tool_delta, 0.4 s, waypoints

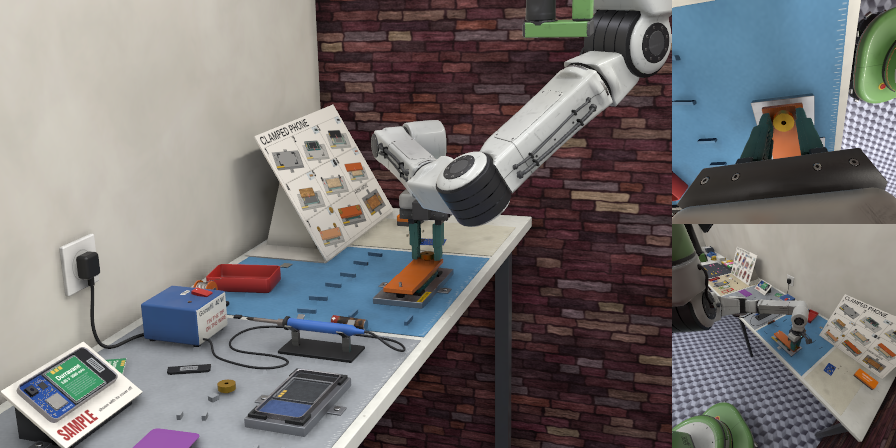R 154 578 1827, 0 100 0, 94 0 -33, 34. Base. Camera 1448, -1 27 96, 100 4 0

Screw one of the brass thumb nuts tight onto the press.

R500500499500500489468 B500500500
